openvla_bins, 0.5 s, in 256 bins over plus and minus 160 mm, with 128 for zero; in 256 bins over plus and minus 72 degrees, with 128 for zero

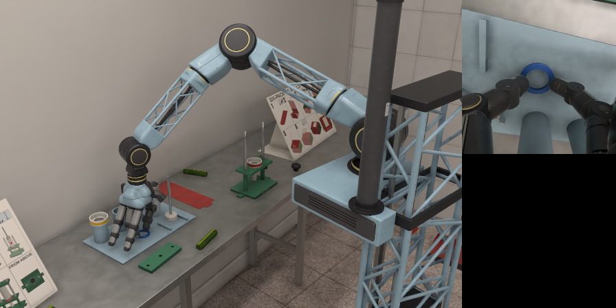R -298 247 1659, 0 91 41, -47 36 -81, 25, tips 0 -25 175, 30 112 168, 0 24 178, -30 112 167. Base. Camera 1729, -1 -91 -42

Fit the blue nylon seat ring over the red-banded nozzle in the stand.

128 119 124 128 128 128 17 128 128 128 128 126 130 128 127 127 128 126 130 128 128 128
